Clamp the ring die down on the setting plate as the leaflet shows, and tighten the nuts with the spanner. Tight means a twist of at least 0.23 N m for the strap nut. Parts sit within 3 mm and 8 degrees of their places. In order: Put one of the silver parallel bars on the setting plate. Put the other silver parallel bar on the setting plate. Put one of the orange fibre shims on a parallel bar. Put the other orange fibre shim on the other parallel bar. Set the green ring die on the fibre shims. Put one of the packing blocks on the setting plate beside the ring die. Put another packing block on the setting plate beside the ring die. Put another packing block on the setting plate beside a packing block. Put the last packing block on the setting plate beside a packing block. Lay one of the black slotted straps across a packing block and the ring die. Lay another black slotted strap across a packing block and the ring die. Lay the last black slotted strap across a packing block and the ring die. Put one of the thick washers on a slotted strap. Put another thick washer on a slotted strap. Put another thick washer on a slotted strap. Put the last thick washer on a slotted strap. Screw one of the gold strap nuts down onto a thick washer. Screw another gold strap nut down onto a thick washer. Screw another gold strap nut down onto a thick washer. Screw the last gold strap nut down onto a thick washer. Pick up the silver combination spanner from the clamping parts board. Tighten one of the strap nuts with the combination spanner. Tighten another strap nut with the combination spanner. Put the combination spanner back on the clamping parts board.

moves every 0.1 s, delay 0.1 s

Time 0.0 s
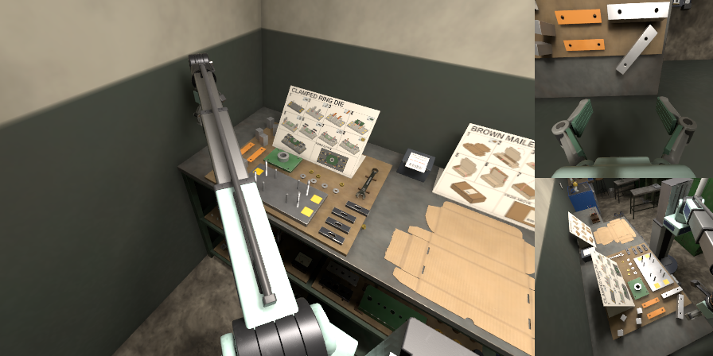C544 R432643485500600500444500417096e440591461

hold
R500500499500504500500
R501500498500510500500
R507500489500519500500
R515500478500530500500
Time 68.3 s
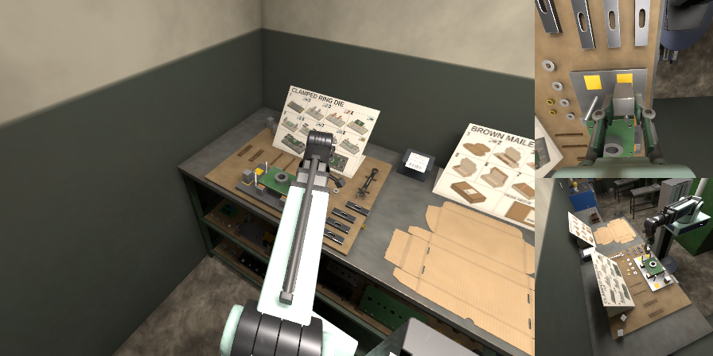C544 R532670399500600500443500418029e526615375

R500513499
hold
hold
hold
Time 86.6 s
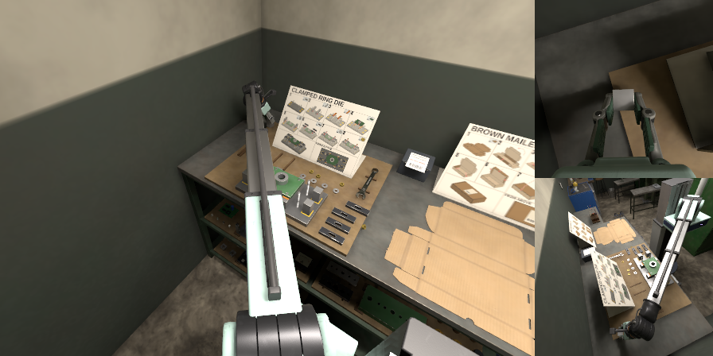C544 R502681554538587531563501422029e483630512

R490488436498524505500
R490493433498525504500
R490495432498525503500
R490495432498526503500
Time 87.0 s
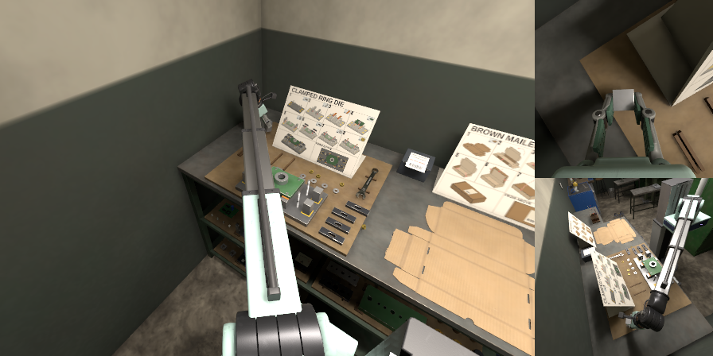C544 R493677530539590519541502409029e474626494

R489494431498527502500
R489494431498527501500
R489494431498527500500
R490495432498527499500
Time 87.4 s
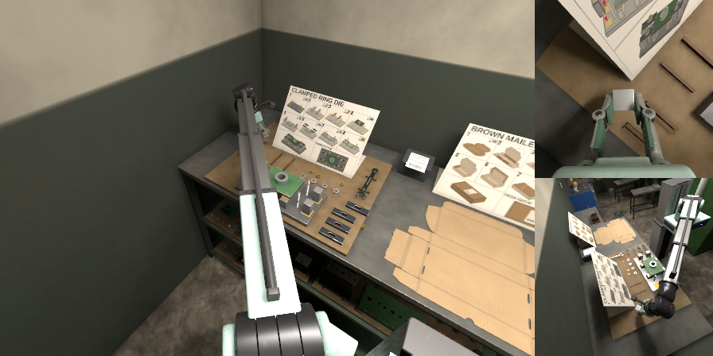C544 R490676507540592506512501401029e471624479

R490495432498527498500
R489495432498527497500
R489494432498527496500
R489494432498525496500
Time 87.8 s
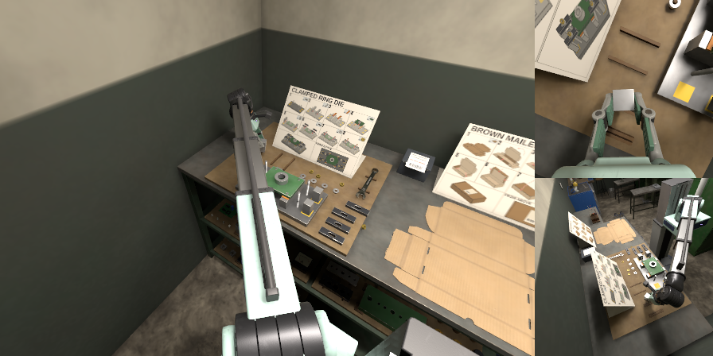C544 R486675485541591491481499402029e467623465

R490496435498523496500
R491499443498521495500
R493502455498520494500
R496505472498515495500
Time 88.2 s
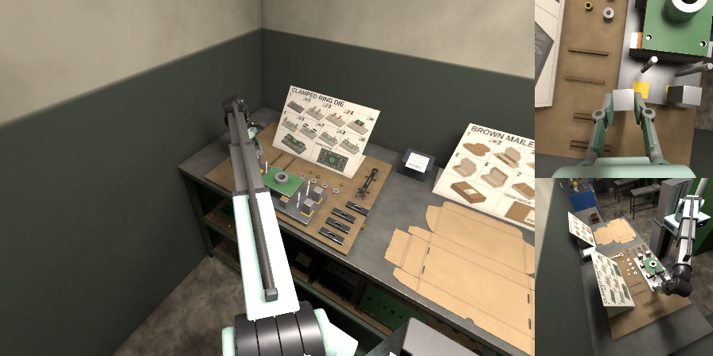C544 R483673463541589479455500411029e465623451

R498507487499509497500
R499506496
hold
hold
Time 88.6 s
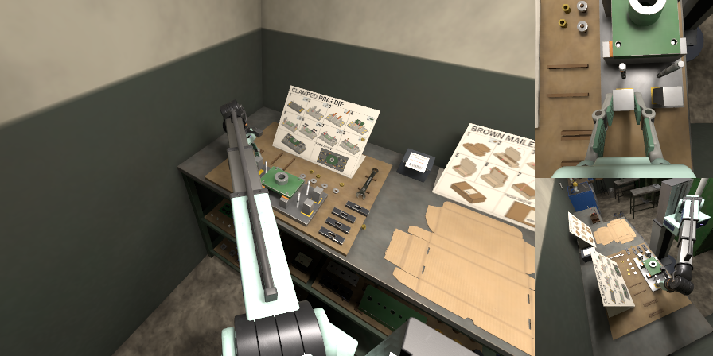C544 R482676456541587472443501418029e464626447

hold
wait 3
R501503499
R501507499499500500500
R501509499
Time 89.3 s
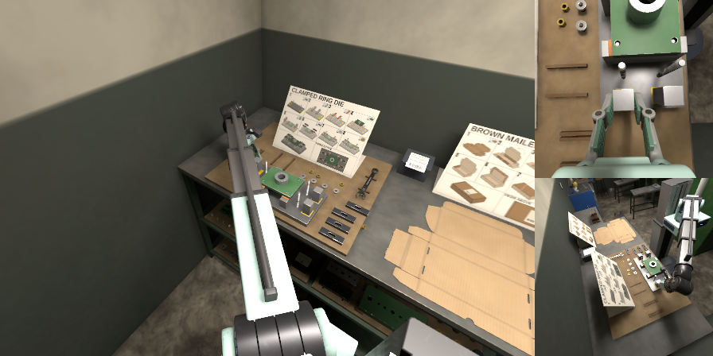C544 R482676456541587472443501418029e464627447

R501508499
hold
hold
hold
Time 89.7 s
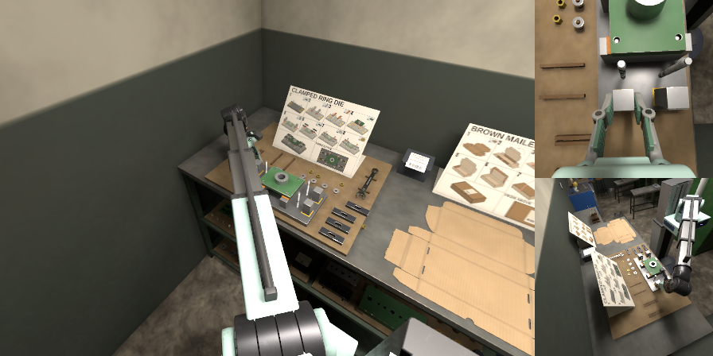C544 R488679461541586471442500418029e469629453

R500500500500500500510
hold
hold
hold
hold
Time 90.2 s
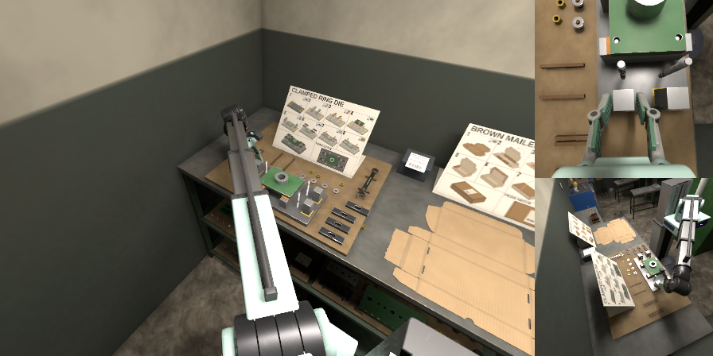C544 R483679456541586471443500418039e464630447

hold
R500491500
R502481499500500501508
R511470491502500503500
R524466481504500506500
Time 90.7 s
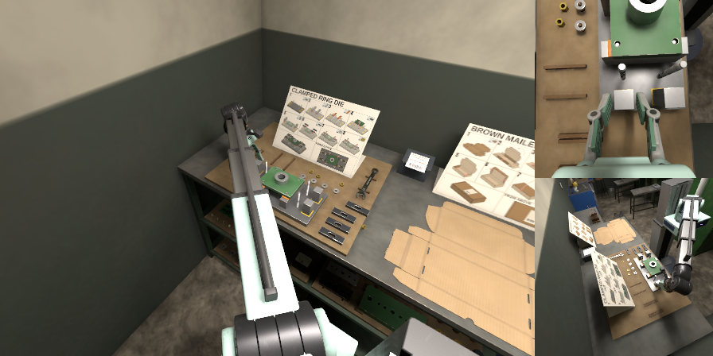C544 R483676455541587472443500418043e464628447

R537469470505500507500
R545476463505500506500
R550483460504500506500
R552487458504500506500
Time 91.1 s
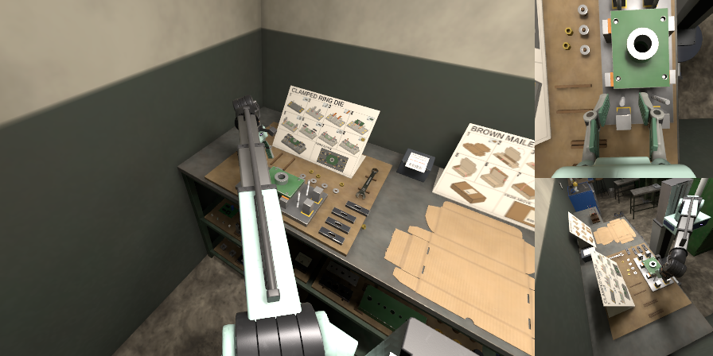C544 R495666446534591476443500418047e477617437

R553488458504500506500
R553489458505500506500
R554492459505500507500
R556494461505500507500
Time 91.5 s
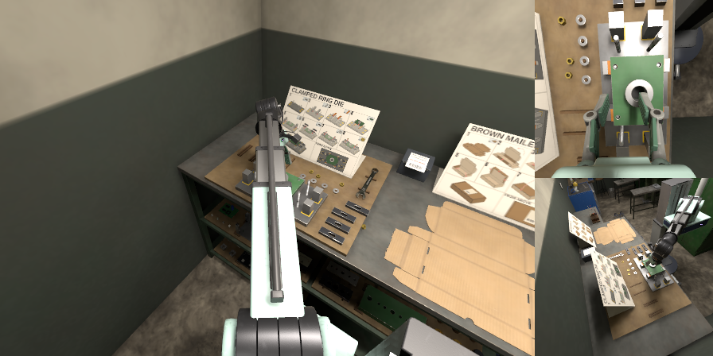C544 R513662432527594481443500418047e495612420

R557499464505500507500
R559505467505500507500
R560510471505500507500
R562514474505500507500
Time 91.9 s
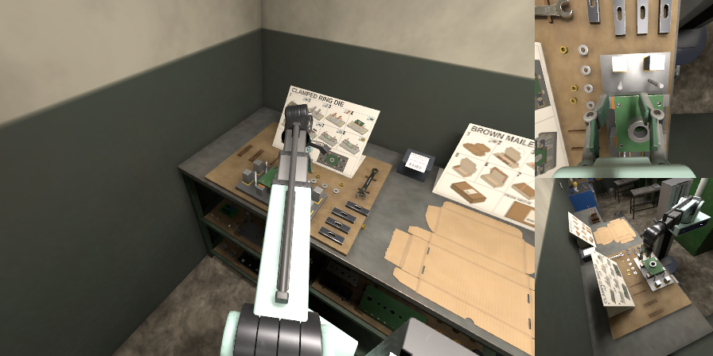C544 R532662420519597487443500418047e515610405

R562518478505500506500
R562521480505501506500
R561524482504501506500
R562525484504500506500
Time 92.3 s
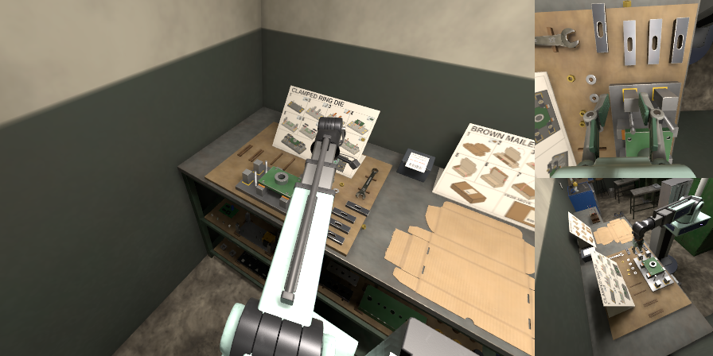C544 R553668413511599492443500418047e536614395

R561526484504500505500
R559526485504500505500
R553524486504500504500
R543522489504500504500
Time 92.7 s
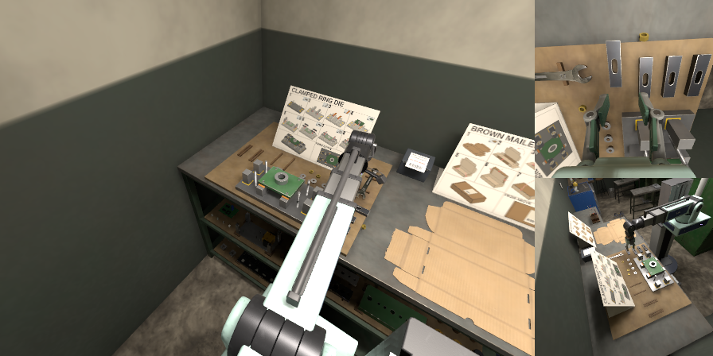C544 R573677408504600497443499418047e557620389

R529518493503500503500
R516515496502500502500
R506510498
hold
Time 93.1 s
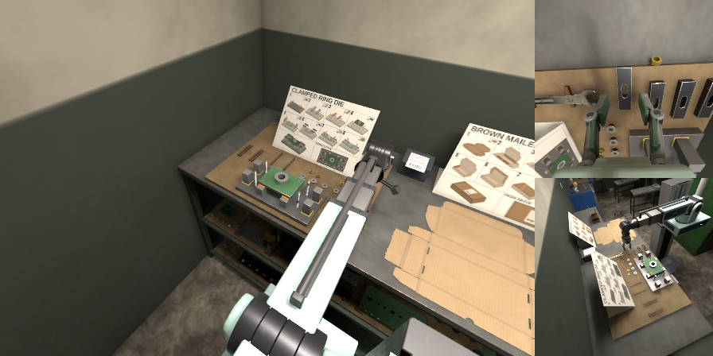C544 R582683406500600500443500418047e569626385

R500502500
hold
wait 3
R499508499500501501500
R499516499
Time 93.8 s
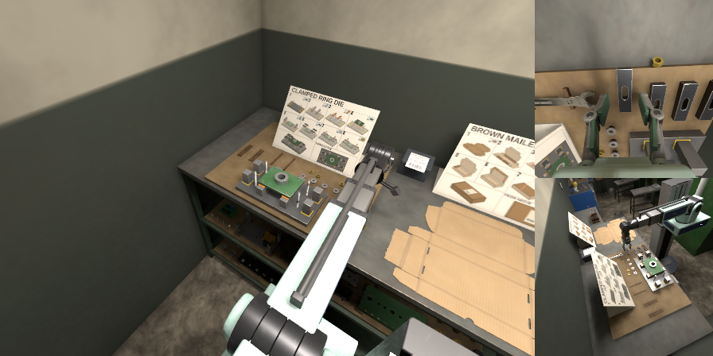C544 R583684406500600500443500418048e569627385

R499521499
R500519499500501500500
R500512500
R500506500
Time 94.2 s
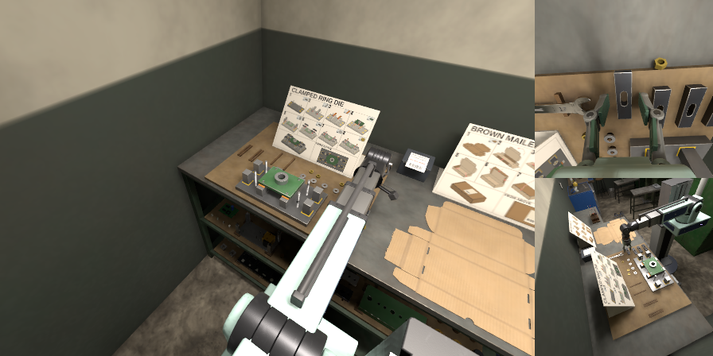C544 R582690405499600500442499419048e569632384

hold
R500500500500500500467
hold
hold
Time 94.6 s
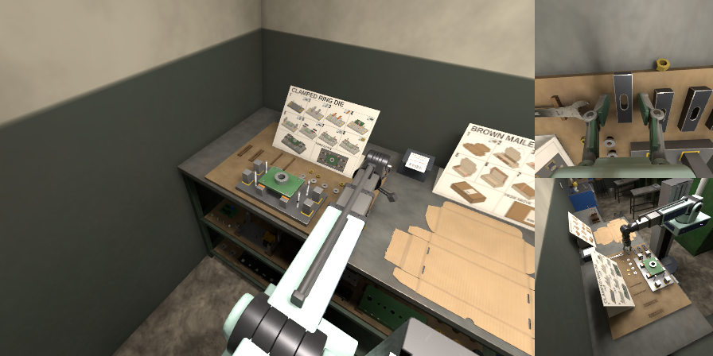C544 R582691405499600500442500419048e569633384

hold
hold
hold
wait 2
R499490501
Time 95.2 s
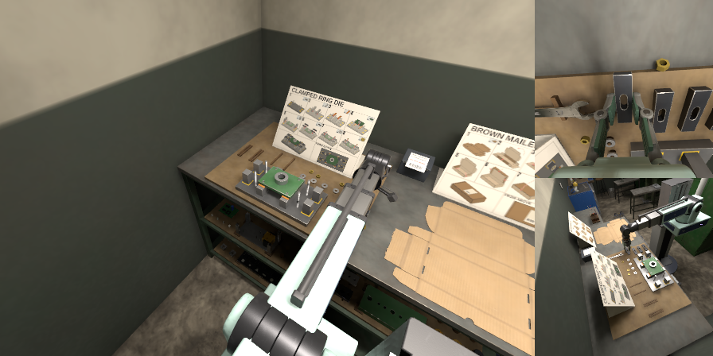C544 R582691405499600500442500419025e569633384

R495480504
R480472514
R464469525
R452471534
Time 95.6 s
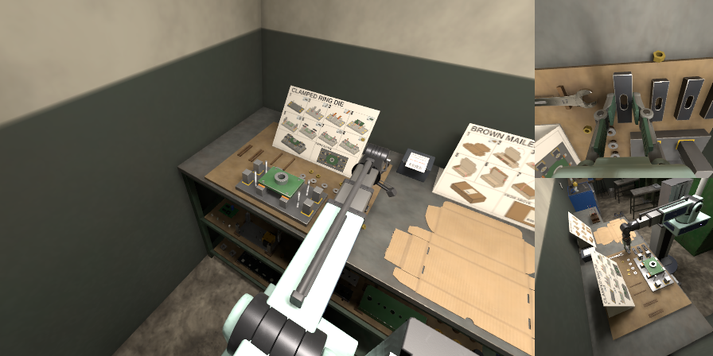C544 R579685408499600500442500419025e567629385

R446473538
R445475540
R444476540
R444476540
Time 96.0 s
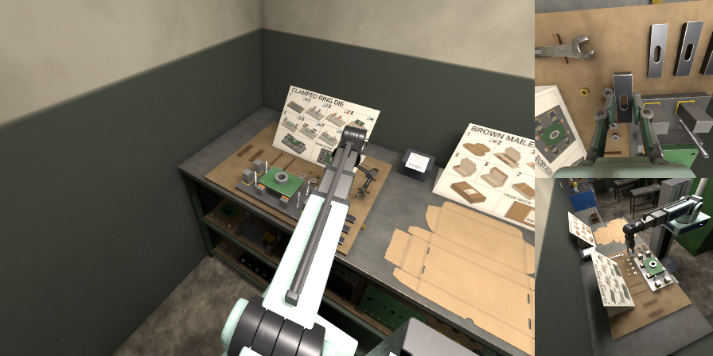C544 R561676420500600500442500419025e553621396

R443476540500499500500
R443477540
R442478538
R440480535
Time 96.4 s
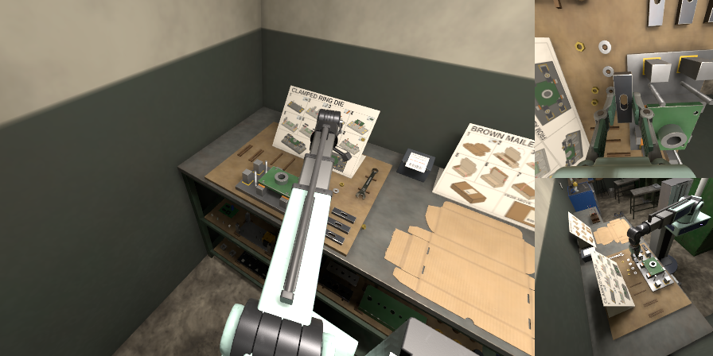C544 R542668433500600500442500418025e538614408

R437482532
R434485527501499501500
R432489523
R431493518
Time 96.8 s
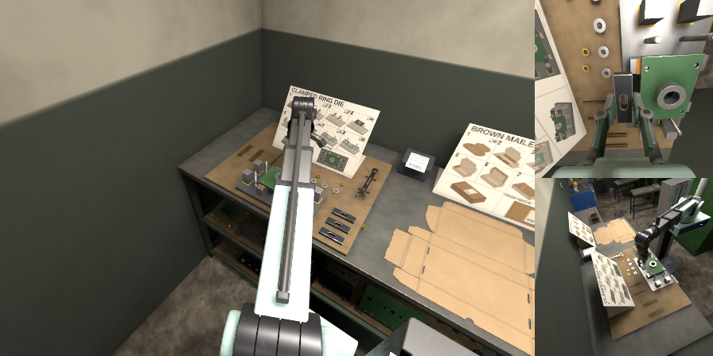C544 R521663444500600500443500418025e520609418

R431495515
R437498512
R446501510
R464506506
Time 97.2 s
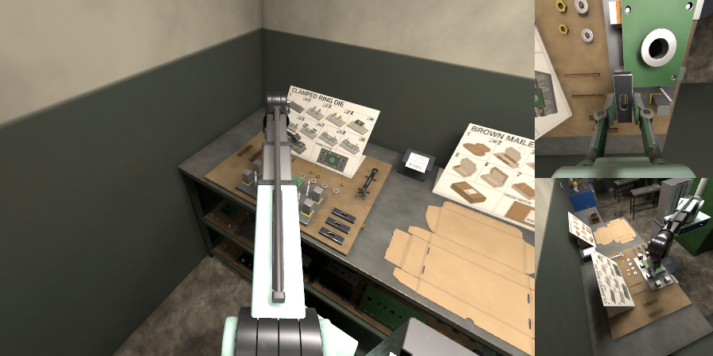C544 R504661454500600500442500419025e506607428

R480509503
R492508501
hold
hold
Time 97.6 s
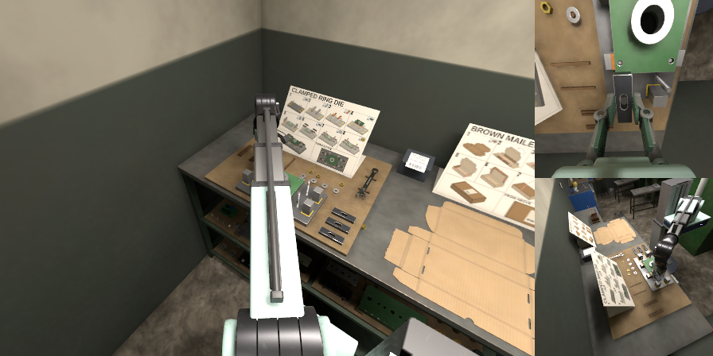C544 R492664450499600500443500418025e493610425

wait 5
R499500499499499499500
R499501499
R499503499
R500504499
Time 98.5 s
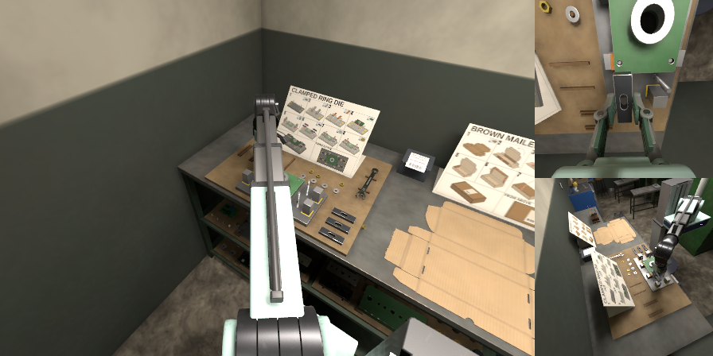C544 R492664450500600500443500418025e493610425

R500505500
R500505500
R500505500
R500504500
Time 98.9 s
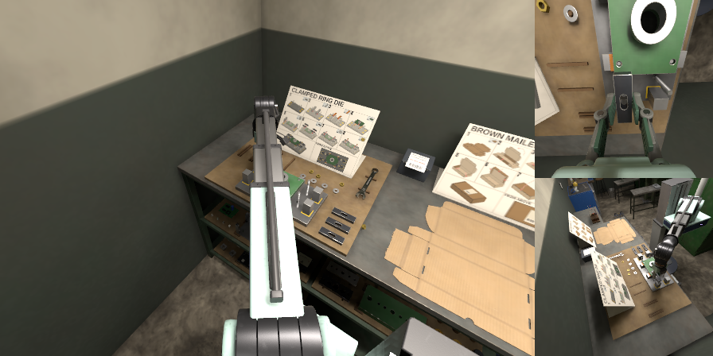C544 R492666450500600500444500417025e493612425

hold
R500501500
hold
hold
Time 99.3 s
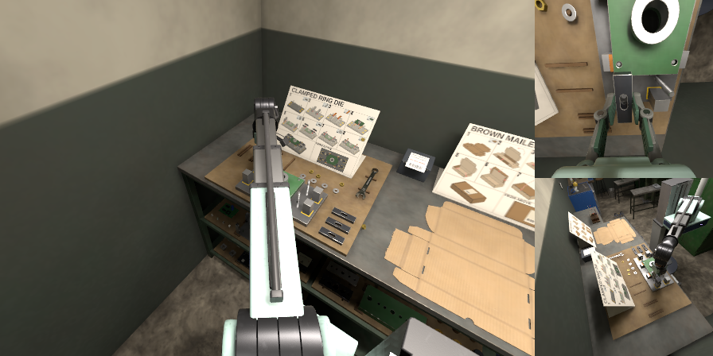C544 R492667450500600500444500417025e493613425

hold
R500506500
R500512500
R500514500
R500512499
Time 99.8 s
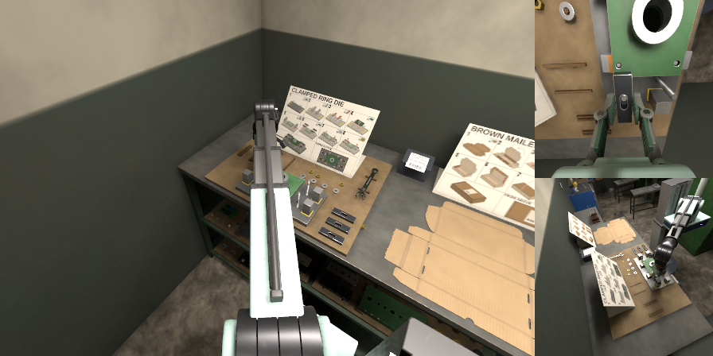C544 R492670450500600500444500417025e493614425

hold
hold
hold
R500501500500500500513
hold
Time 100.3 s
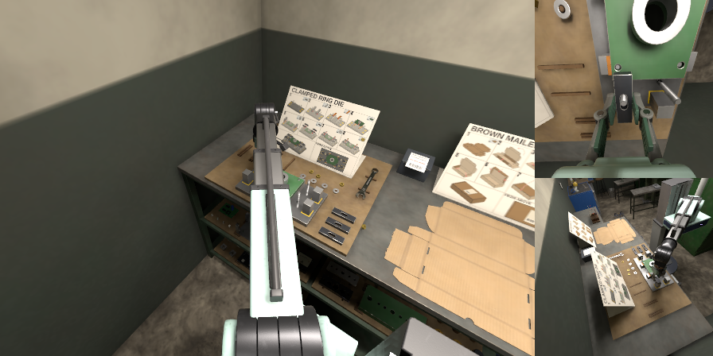C544 R492672449500600500444500417025e493617425

hold
hold
hold
hold
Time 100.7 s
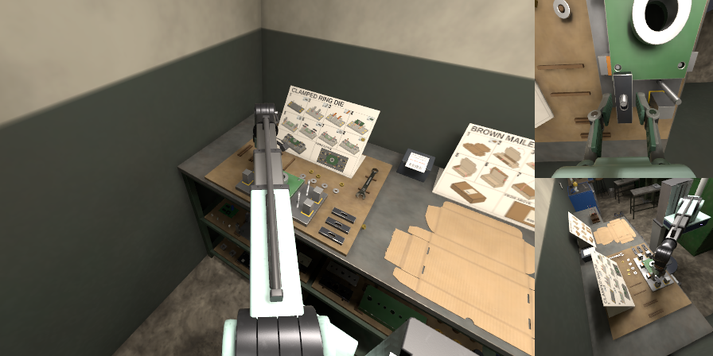C544 R492672449500600500444500417038e493617425

R501491500
R503482496
R513477482
R524478465
R533483452
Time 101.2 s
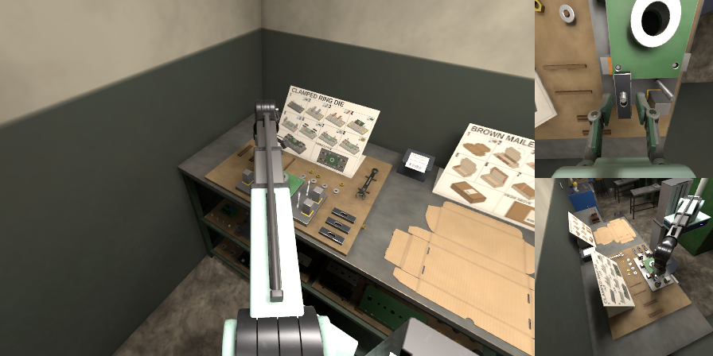C544 R493668448500600500444500417038e494613423

R537487446
R539489444
R539491444
R540493445
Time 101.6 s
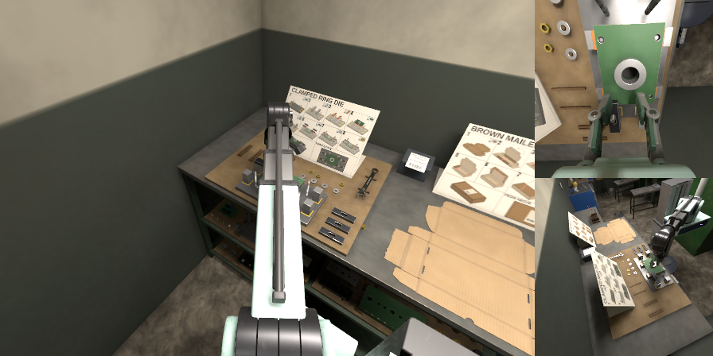C544 R505663431500600500444500417038e504609407

R542496446
R545501448499500499500
R547506451
R549512455
